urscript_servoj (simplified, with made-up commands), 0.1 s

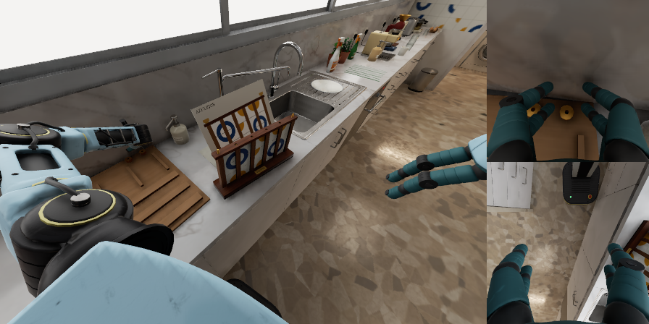R joints -37 135 67 111 -50 94 150, 380 -157 1307, 0 0 -100, 0 100 0, 112, tips 19 -66 131, 19 66 131, -19 66 131, -19 -66 131. L joints 60 91 -95 77 32 -51 -160, 353 787 1010, 13 79 -60, 99 -14 3, 41, tips 18 29 131, 19 -29 131, -19 -28 131, -19 29 131. Torso joints 836. Base. Head 32 49. Camera 119 43 1534, 56 34 -75, 52 -85 0
right: servoj([-0.6439, 2.3634, 1.1758, 1.9314, -0.8811, 1.6377, 2.6151])
right: rq_move(0)
right: set_thumb([0.019, -0.066, 0.131])
right: set_index([0.019, 0.066, 0.131])
right: set_middle([-0.019, 0.066, 0.131])
right: set_ring([-0.019, -0.066, 0.131])
left: servoj([1.0401, 1.5934, -1.6575, 1.3466, 0.5639, -0.8849, -2.7996])
left: rq_move(161)
left: set_thumb([0.018, 0.029, 0.131])
left: set_index([0.019, -0.029, 0.131])
left: set_middle([-0.019, -0.028, 0.131])
left: set_ring([-0.019, 0.029, 0.131])
set_torso([0.836])
set_base([0.000, 0.000, 0.0000])
set_head([0.5501, 0.8492])

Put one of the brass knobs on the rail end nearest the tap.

left: servoj([1.0354, 1.5940, -1.6577, 1.3240, 0.5891, -0.8376, -2.8789])
left: rq_move(162)
left: set_thumb([0.018, 0.028, 0.131])
left: set_index([0.019, -0.028, 0.131])
set_base([0.000, 0.000, 0.0001])
